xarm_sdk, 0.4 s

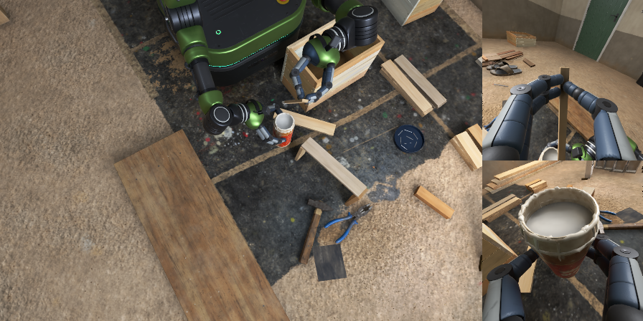R 553 -135 206, 64 58 -50, 67 -74 0, 56, tips 0 -36 144, 12 36 147, -12 38 146. L 599 -144 515, 58 -80 -15, -78 -60 17, 1, tips 0 10 144, 12 -7 145, -12 -9 145. Camera 847 -480 1233, -26 16 -95, 53 85 0
right.set_servo_cartesian([552.5, -135.2, 205.5, -179.6, -60.0, 41.8])
right.set_gripper_position(379)
right.move_thumb(0.0, -36.3, 144.2)
right.move_index(11.5, 36.2, 146.6)
right.move_middle(-11.5, 38.0, 146.5)
left.set_servo_cartesian([598.5, -143.8, 514.5, 130.3, -76.9, -3.7])
left.set_gripper_position(4)
left.move_thumb(0.0, 9.7, 143.6)
left.move_index(11.5, -7.0, 144.7)
left.move_middle(-11.5, -9.1, 145.2)

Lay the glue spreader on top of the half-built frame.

right.set_servo_cartesian([553.0, -142.6, 206.8, -179.5, -60.0, 40.7])
right.set_gripper_position(278)
right.move_thumb(0.0, -1.9, 132.5)
right.move_index(11.5, 6.0, 137.7)
right.move_middle(-11.5, 7.7, 139.2)
left.set_servo_cartesian([629.7, -112.6, 467.2, 135.1, -61.4, 7.1])
left.set_gripper_position(0)
left.move_thumb(0.0, 1.9, 140.5)
left.move_index(11.5, -2.7, 142.7)
left.move_middle(-11.5, -3.1, 142.7)
